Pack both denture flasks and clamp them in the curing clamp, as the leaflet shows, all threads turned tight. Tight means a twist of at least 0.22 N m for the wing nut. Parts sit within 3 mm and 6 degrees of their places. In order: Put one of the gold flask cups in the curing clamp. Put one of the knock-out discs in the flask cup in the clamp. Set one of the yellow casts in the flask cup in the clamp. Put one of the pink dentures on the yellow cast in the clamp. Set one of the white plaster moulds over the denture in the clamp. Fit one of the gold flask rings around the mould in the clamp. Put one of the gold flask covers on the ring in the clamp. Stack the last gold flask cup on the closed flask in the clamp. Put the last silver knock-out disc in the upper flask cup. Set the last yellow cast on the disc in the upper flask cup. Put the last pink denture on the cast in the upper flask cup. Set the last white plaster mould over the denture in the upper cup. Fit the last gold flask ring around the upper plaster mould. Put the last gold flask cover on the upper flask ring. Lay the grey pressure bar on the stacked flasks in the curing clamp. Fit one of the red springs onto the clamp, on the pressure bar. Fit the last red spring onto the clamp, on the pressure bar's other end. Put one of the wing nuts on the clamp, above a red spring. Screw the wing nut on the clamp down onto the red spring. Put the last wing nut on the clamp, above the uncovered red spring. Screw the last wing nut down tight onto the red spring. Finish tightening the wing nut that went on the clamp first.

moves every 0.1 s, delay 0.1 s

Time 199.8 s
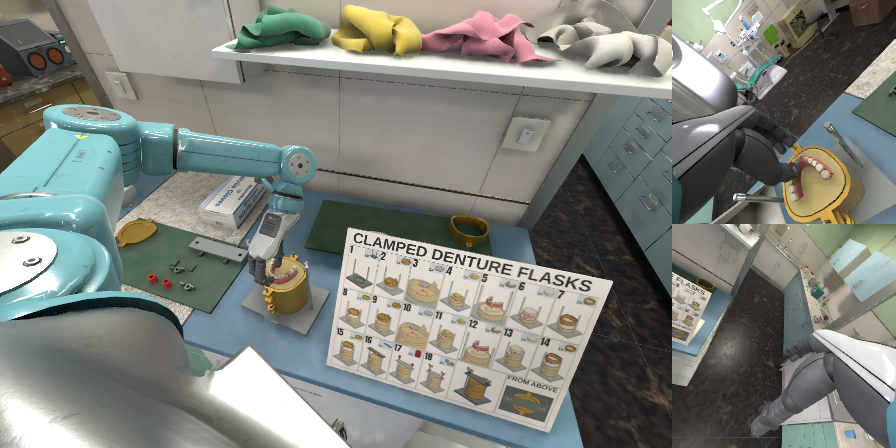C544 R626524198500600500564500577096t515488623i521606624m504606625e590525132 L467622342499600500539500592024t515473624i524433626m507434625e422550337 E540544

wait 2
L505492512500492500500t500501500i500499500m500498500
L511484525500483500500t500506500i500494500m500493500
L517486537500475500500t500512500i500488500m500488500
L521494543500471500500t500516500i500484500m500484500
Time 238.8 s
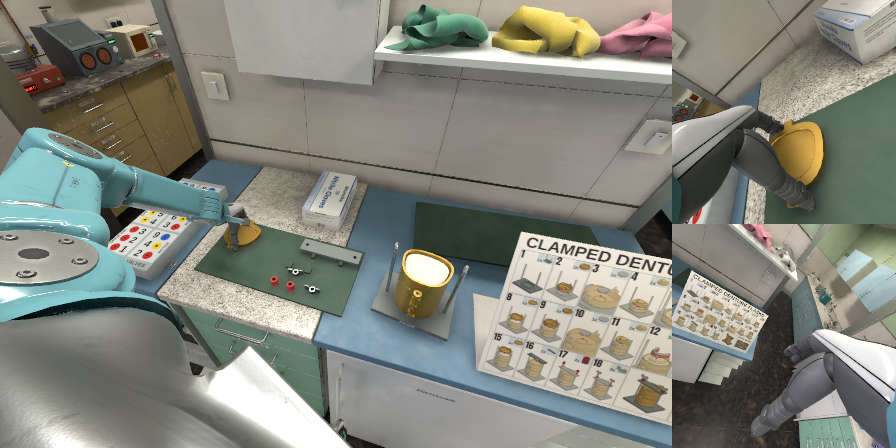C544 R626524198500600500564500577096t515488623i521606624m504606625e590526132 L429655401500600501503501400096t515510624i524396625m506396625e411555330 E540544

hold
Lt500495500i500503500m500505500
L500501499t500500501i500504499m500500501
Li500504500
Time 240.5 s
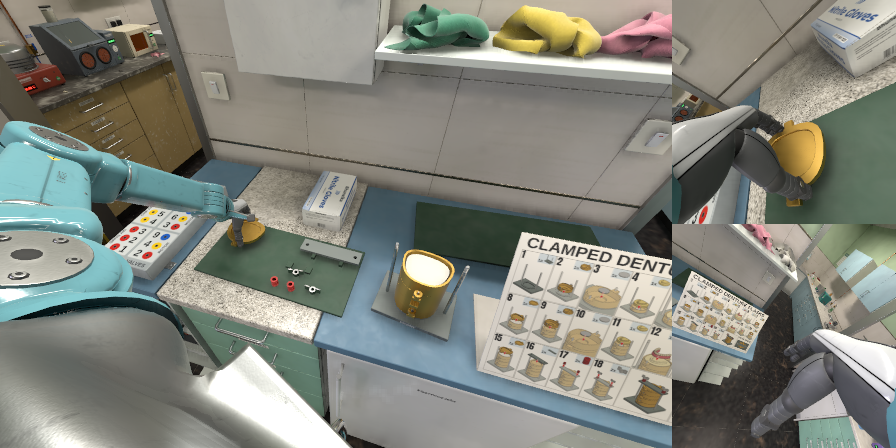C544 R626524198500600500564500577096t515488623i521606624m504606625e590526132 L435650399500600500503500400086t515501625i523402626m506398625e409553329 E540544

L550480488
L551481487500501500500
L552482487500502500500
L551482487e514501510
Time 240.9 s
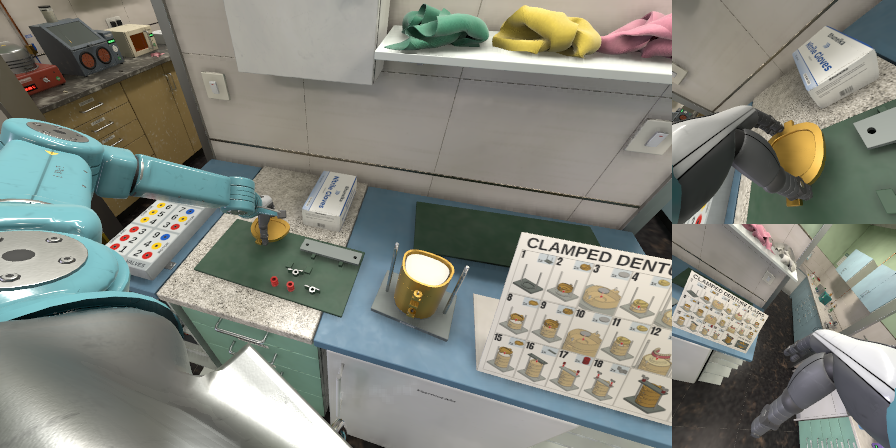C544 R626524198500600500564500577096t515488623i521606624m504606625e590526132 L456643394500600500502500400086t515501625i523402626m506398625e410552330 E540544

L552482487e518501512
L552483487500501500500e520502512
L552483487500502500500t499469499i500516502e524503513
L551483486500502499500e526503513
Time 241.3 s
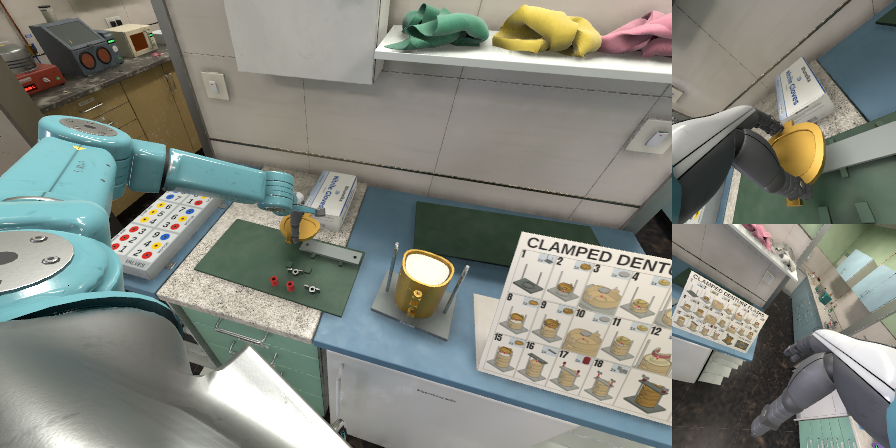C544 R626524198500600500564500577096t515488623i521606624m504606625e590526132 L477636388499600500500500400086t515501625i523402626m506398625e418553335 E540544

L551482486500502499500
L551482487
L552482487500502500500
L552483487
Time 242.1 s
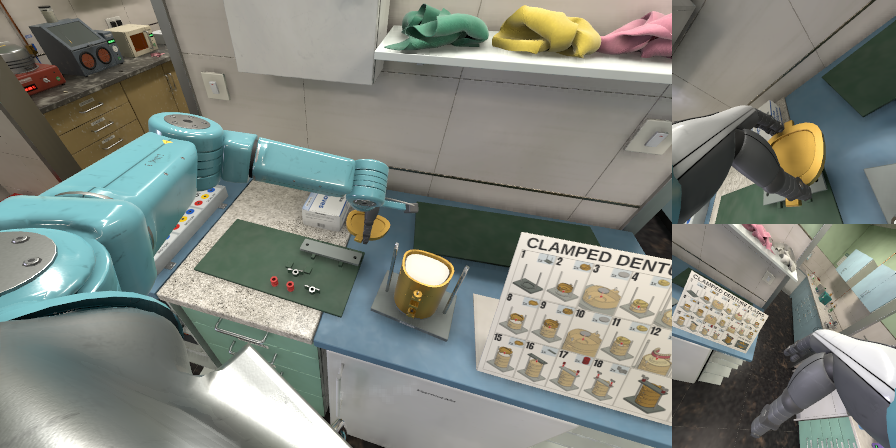C544 R626524198500600500564500577096t515488623i521606624m504606625e590526132 L518624378499600500496500400086t514501625i523402626m507398625e447555344 E540544

L552482487500502499500
L551482485500502500500
L548482480
L543484473501501500500t502469499e540495492
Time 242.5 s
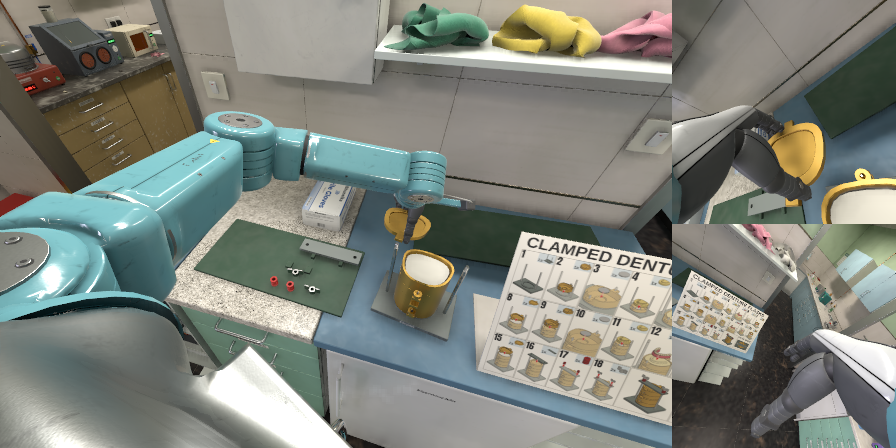C544 R626524198500600500564500577096t515488623i521606624m504606625e590526132 L542616371499600500494500400086t514501625i523402626m507398625e466555343 E540544

L527488463501501499500e526496494
L509493455500501499500e511499497
L492499454e499503500
L484503459500501500500e494505501
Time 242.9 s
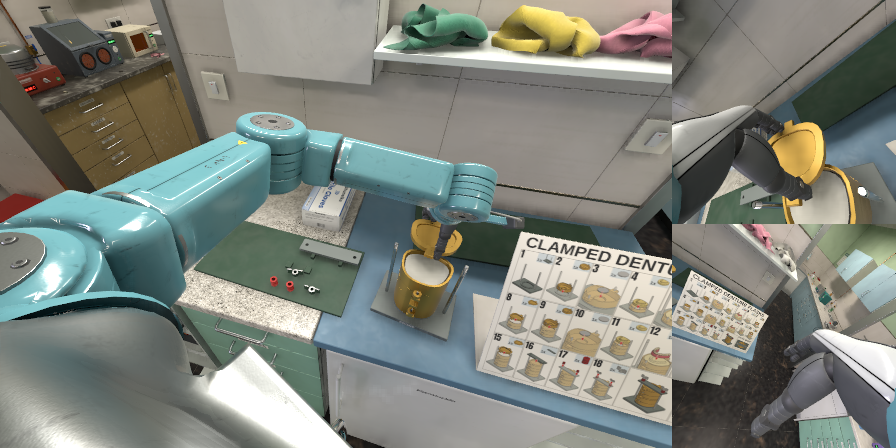C544 R626524198500600500564500577096t515488623i521606624m504606625e590526132 L552613357500600500492500400086t515501625i523402626m507398625e477554341 E540544

L486507473e493506501
L492509485e496506500
L496506494e500504499
Le499501500
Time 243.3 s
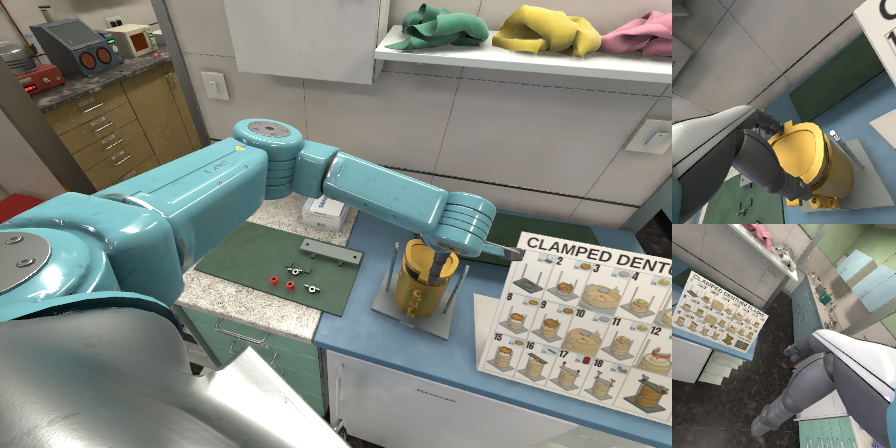C544 R626524198500600500564500577096t515488623i521606624m504606625e590526132 L547616344500600500492500400086t515501625i523402626m507398625e476556341 E540544

hold
hold
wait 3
L500498500500499498500
L500498500500498496500
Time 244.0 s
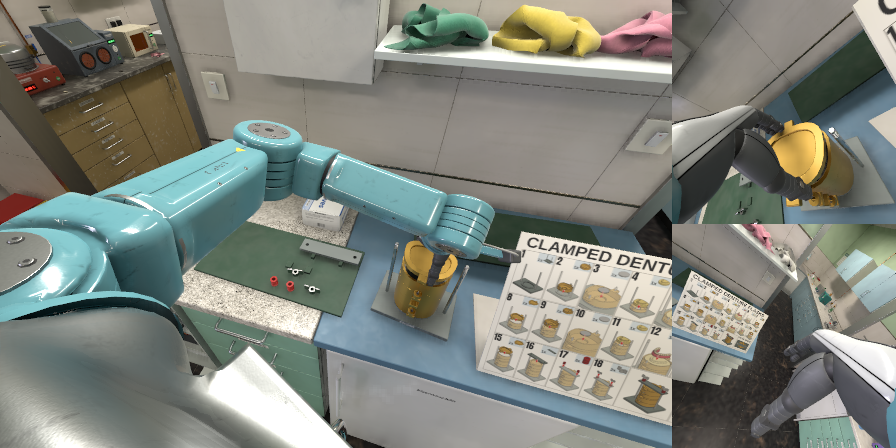C544 R626524198500600500564500577096t515488623i521606624m504606625e590526132 L546617344500600500492500400086t515501625i523402626m507398625e475557341 E540544

L499499500501498496500
L499500500
L500502500500500499500
L500503500
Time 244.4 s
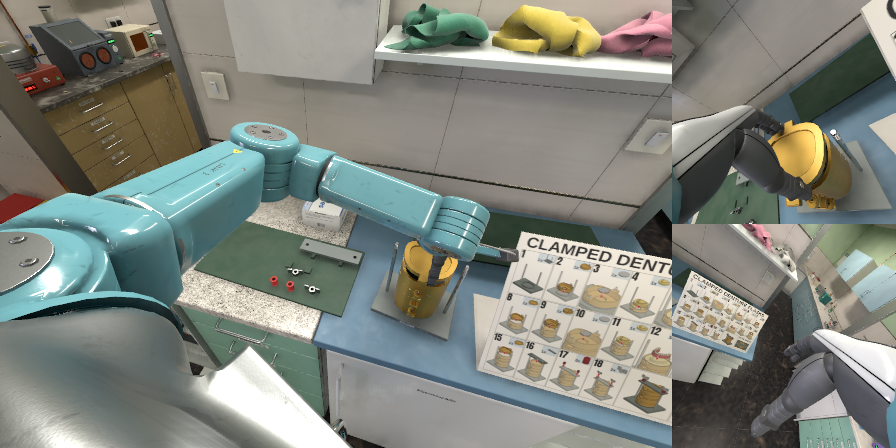C544 R626524198500600500564500577096t515488623i521606624m504606625e590526132 L547617344504600501494501400086t515501625i523402626m507398625e474558341 E540544

L500504500
L500504500
L500504500
L500503500
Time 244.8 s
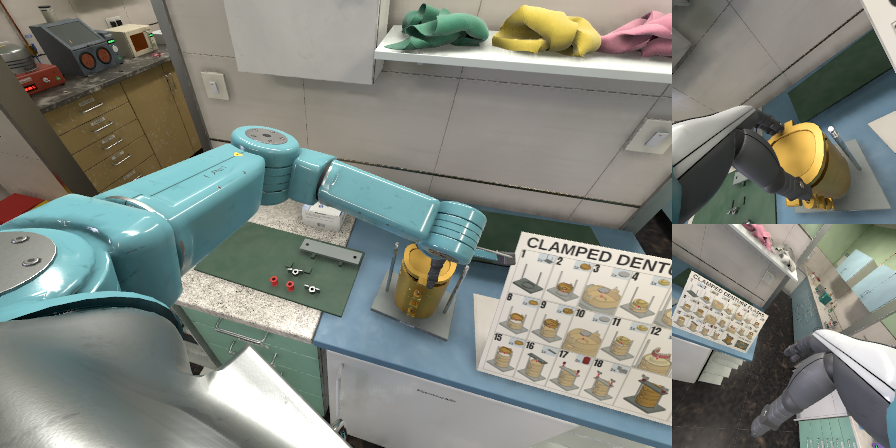C544 R626524198500600500564500577096t515488623i521606624m504606625e590526132 L547619345505600500494501400086t515501625i523402626m507398625e474559341 E540544

L500503499
L500503499
L499503500
L499503500
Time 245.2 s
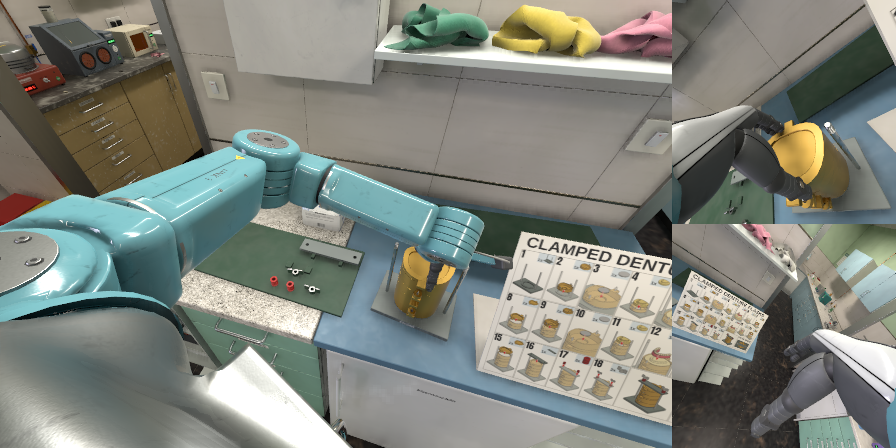C544 R626524198500600500564500577096t515488623i521606624m504606625e590526132 L547622345505600501494501400086t515501625i523402626m507398625e474560341 E540544

L499504500t500469499i500516502
hold
L500498500500500500500
hold
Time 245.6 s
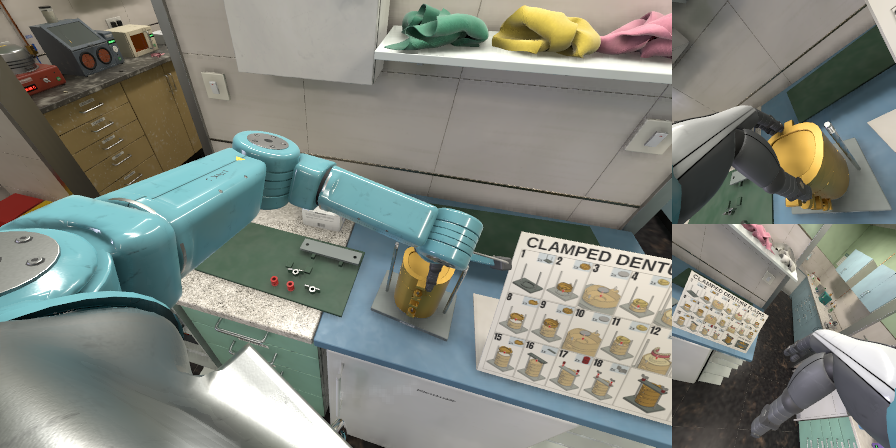C544 R626524198500600500564500577096t515488623i521606624m504606625e590526132 L547622345505600501494501400086t515501625i524402626m507398625e474561341 E540544

hold
hold
hold
hold
L499501500t500484501i500508501m500509500
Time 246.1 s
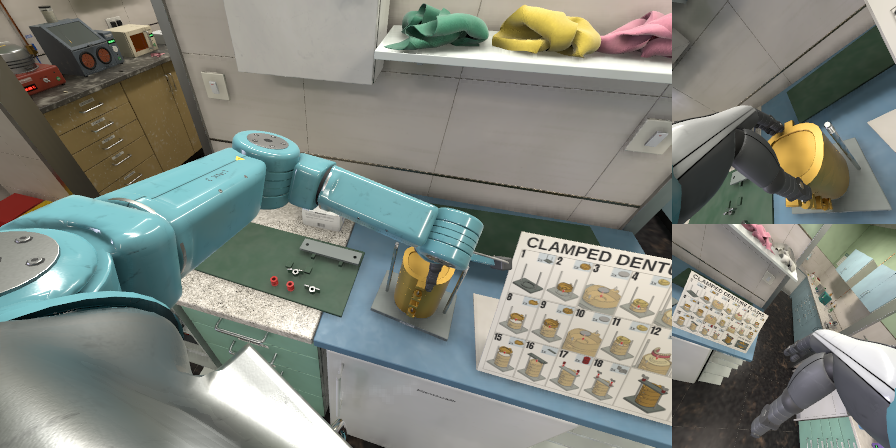C544 R626524198500600500564500577096t515488623i521606624m504606625e590526132 L547622345505600501494501400086t514501625i524402626m507398625e474560341 E540544

Lt501500500i500500501m500500501
Lt500501500i500499500m500499500
L500500499t500501500i500499500m500499500
Lt500501501i500499500m500498500
L500501499t500501500m500497500
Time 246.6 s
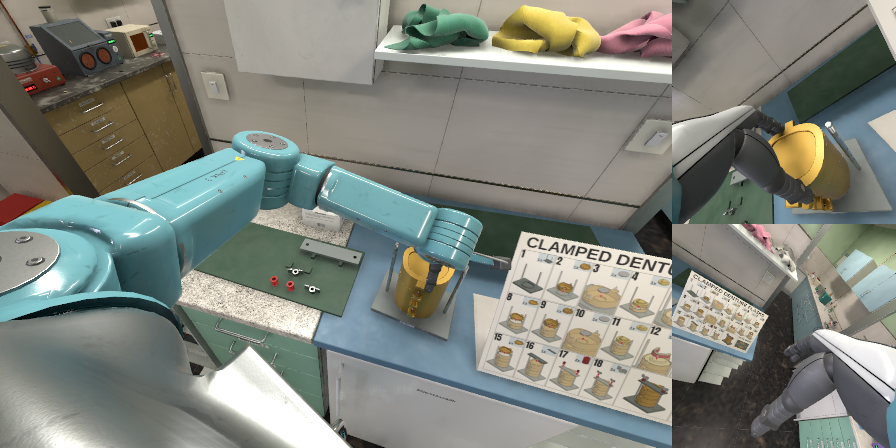C544 R626524198500600500564500577096t515488623i521606624m504606625e590526132 L547622345505600501494502400091t515505624i524400626m507397625e474561341 E540544

Lt500502500i500496499
Li500496499m500499500
hold
Li500499500m500501500
L500496500t500502499
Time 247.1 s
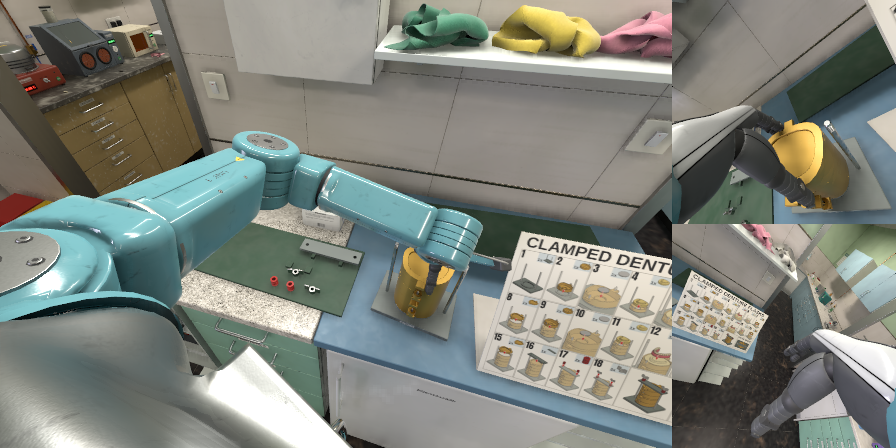C544 R626524198500600500564500577096t515488623i521606624m504606625e590526132 L547622345505600501494501400096t514507624i524397625m507394625e474561341 E540544

L500489500t501503499m499501500
L500485500
L500487500i500499500
L500491500t500501500
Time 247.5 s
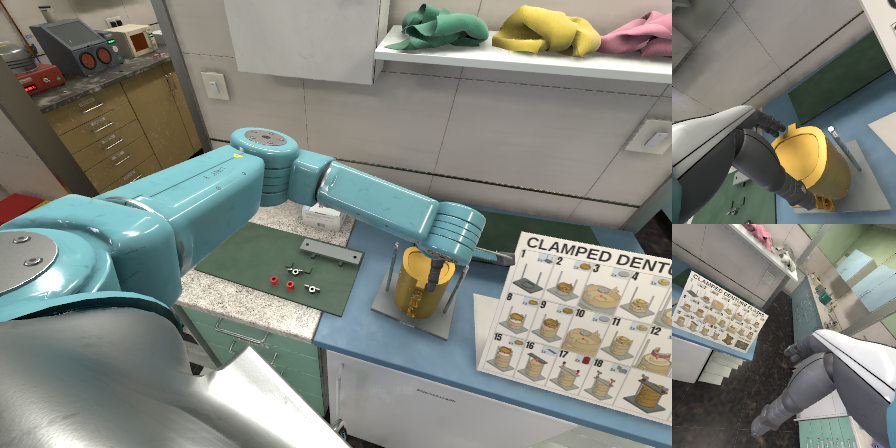C544 R626524198500600500564500577096t515488623i521606624m504606625e590526132 L547618345505600501494501400096t515510624i524396625m506395625e474559341 E540544

Lt500501500
hold
hold
hold
L499484501500501501500t500495501i500505500m500506500
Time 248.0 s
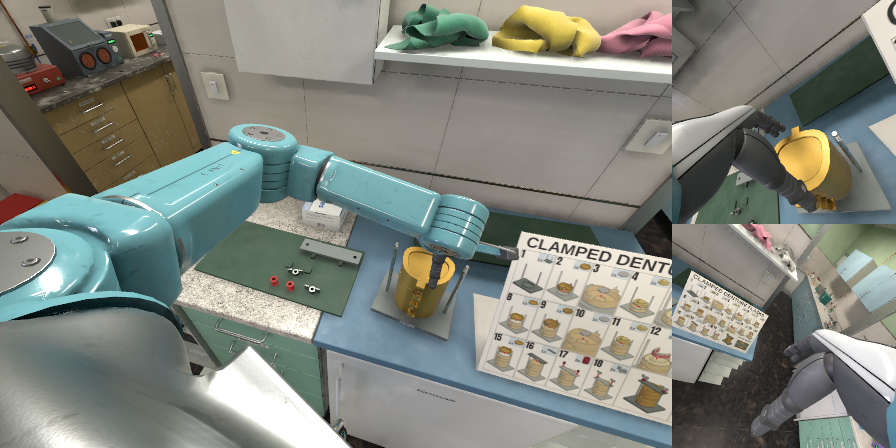C544 R626524198500600500564500577096t515488623i521606624m504606625e590526132 L547616345505600501494501400096t515511623i524397625m506395625e473558341 E540544

L495468504500502501500t500490501i500510500m500511500
L484464512500503501500t500488501i500509500m500512500e478477509
L473471521499504501500t500489500i500506499m500512500
L464490527499505501500t500490500i500507499m500512500
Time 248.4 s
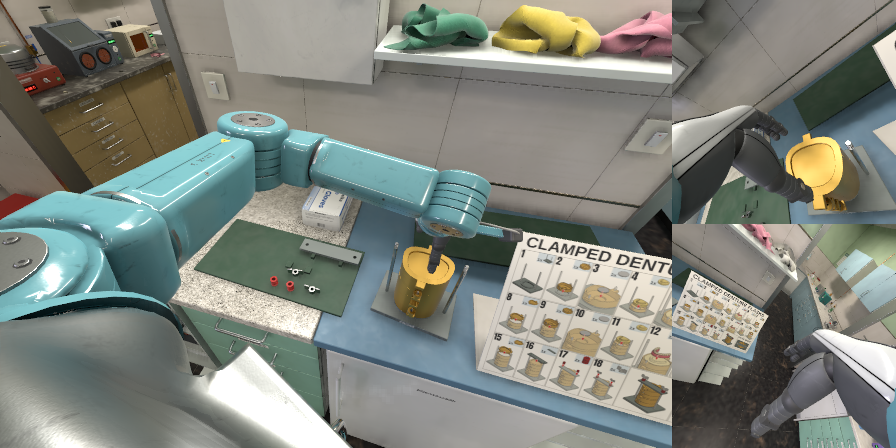C544 R626524198500600500564500577096t515488623i521606624m504606625e590526132 L545607346504600501492501400084t515503625i523406627m506403625e469553343 E540544

L460510530500505501500t500499500i500499500m500501500
L460524530500505501500t500489500i500506500m500505500
L461527530500505501500t500497500i500503500m500503500
L461529529500506501500i500503500e458502494
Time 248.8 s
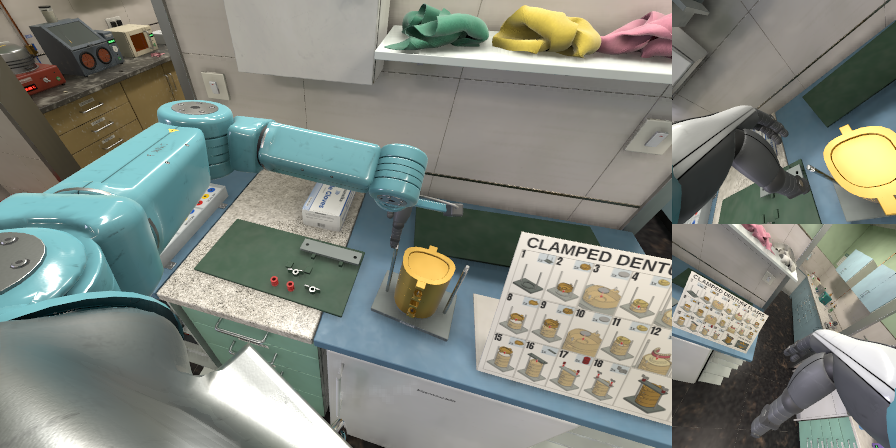C544 R626524198500600500564500577096t515488623i521606624m504606625e590526132 L528607359503600500484500401067t515493625i524410626m506413625e450551345 E540544

L461529529500506501500t500500499i500503500e461501492
L461529529500505501500t500492499m500504499e466502491
L462532528500505501500t500500499i500500499m501500500e472503491
L466536526501505501500t500502500i500501499m500499500e479505492
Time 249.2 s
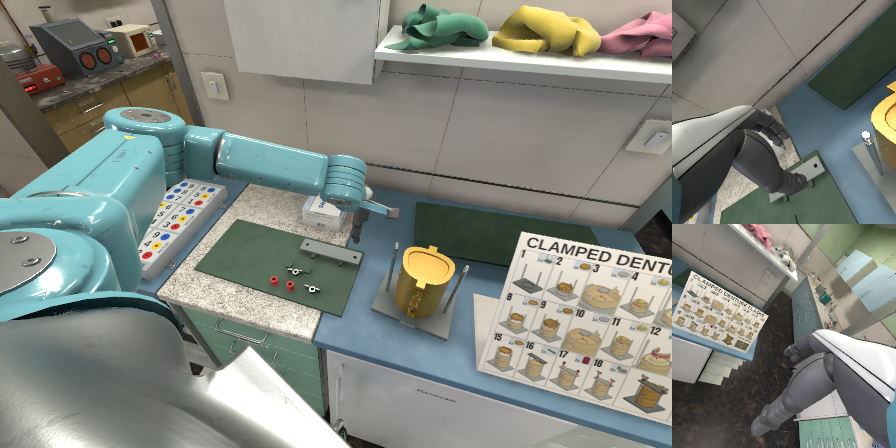C544 R626524198500600500564500577096t515488623i521606624m504606625e590526132 L511620371501600499475500403057t515488624i523416626m506417625e434552342 E540544

L470539523501505500500i500501500
L477542518500504500500
L484542512500503501500
L492533506
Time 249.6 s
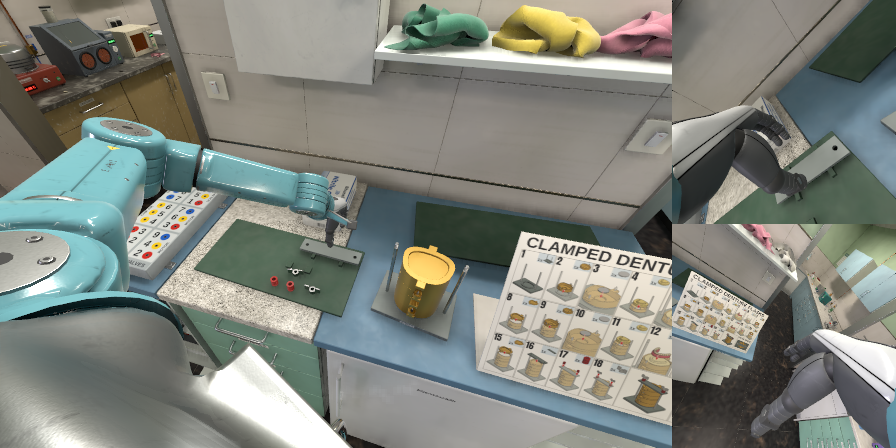C544 R626524198500600500564500577096t515488623i521606624m504606625e590526132 L499636381500600500469500405058t515490624i523417625m506417625e427556339 E540544

L497522502500501500500
L499511500
hold
hold
